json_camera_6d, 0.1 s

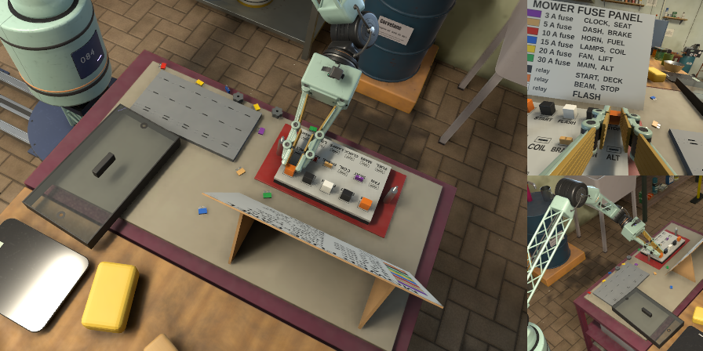R 72 -37 1025, -42 90 -7, -90 -41 15, 21. Base. Camera 1800, 8 -49 -87
{"arm": {"position": [0.072, -0.037, 1.025], "rotation": [-0.107, -0.126, -0.986, -0.900, -0.408, 0.150], "gripper": 0.021}, "base": [0.000, 0.000, 0.000]}

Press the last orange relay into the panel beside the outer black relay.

{"arm": {"position": [0.073, -0.037, 1.024], "rotation": [-0.106, -0.113, -0.988, -0.900, -0.412, 0.144], "gripper": 0.036}, "base": [0.000, 0.000, 0.000]}
